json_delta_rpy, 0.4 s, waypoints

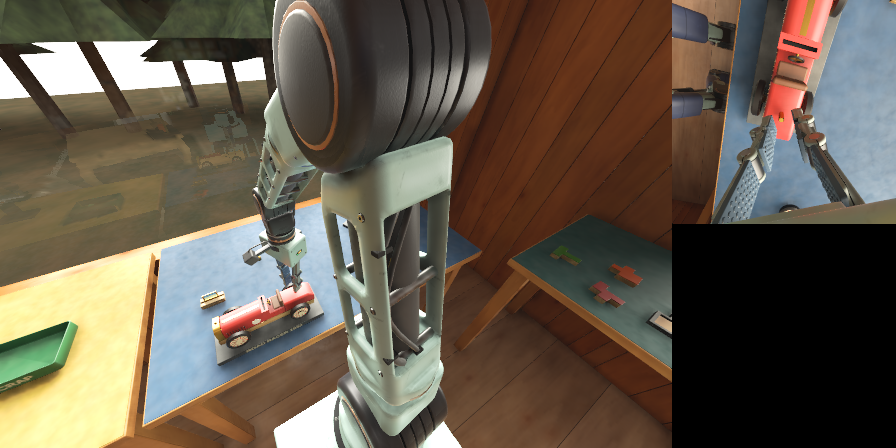R 385 37 143, 1 0 -100, 87 50 1, 24. Base. Camera -6 96 677, 68 -34 -65, -45 -89 0

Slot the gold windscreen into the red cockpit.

{"arm": {"position": {"x": 42.4, "y": 69.7, "z": 15.2}, "rotation": {"roll": -0.3, "pitch": 0.1, "yaw": -8.4}, "grip": 0.20}}
